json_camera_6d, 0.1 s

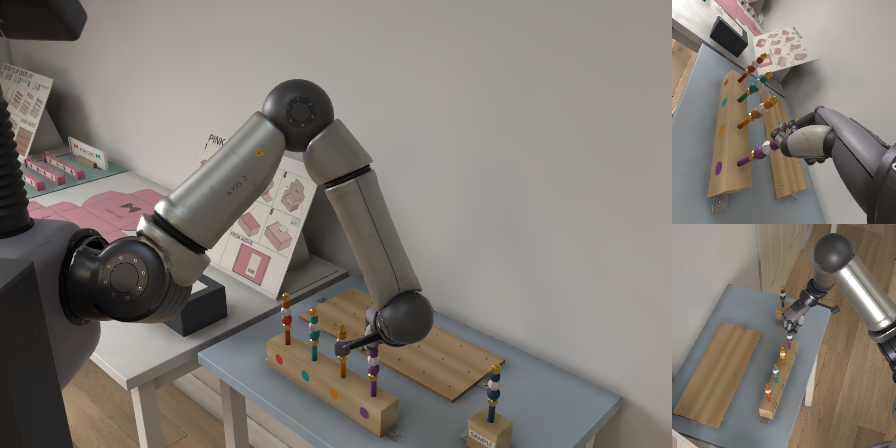R 62 199 1081, -3 78 62, -13 -62 77, 0, tips 29 54 86, 17 35 54, 5 33 54, -8 31 50. Base. Camera 764, -1 -91 -41
{"arm": {"position": [0.062, 0.199, 1.081], "rotation": [-0.991, 0.062, -0.121, -0.133, -0.618, 0.775], "gripper": 0.000, "thumb": [0.029, 0.054, 0.086], "index": [0.017, 0.035, 0.054], "middle": [0.005, 0.033, 0.054], "ring": [-0.008, 0.031, 0.050]}, "base": [0.000, 0.000, 0.000]}

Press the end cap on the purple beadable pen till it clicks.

{"arm": {"position": [0.062, 0.208, 1.085], "rotation": [-0.991, 0.063, -0.119, -0.132, -0.617, 0.776], "gripper": 0.000, "thumb": [0.029, 0.055, 0.086], "index": [0.018, 0.035, 0.054], "middle": [0.005, 0.033, 0.054], "ring": [-0.008, 0.031, 0.050]}, "base": [0.000, 0.000, 0.000]}
